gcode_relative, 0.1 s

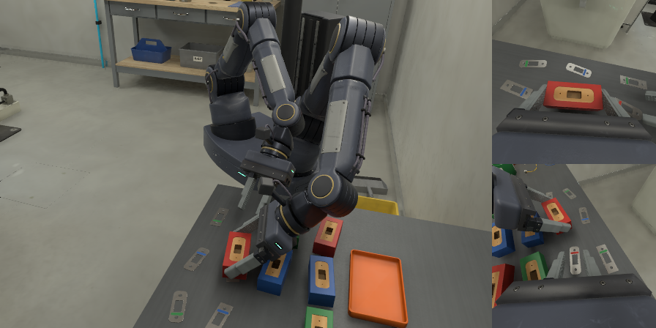R 370 339 52, 67 28 -69, 38 -93 -1, 34. L 475 425 41, 52 -51 -68, -69 -72 0, 100. Camera 857 903 578, -55 -67 -49, -79 61 5

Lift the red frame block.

T1 G91 G1 X0.5 Y0.0 Z-7.8 A0.2 B-0.6 C0.0 S34.1
T2 G91 G1 X0.0 Y0.0 Z0.0 A0.0 B0.0 C0.0 S92.8
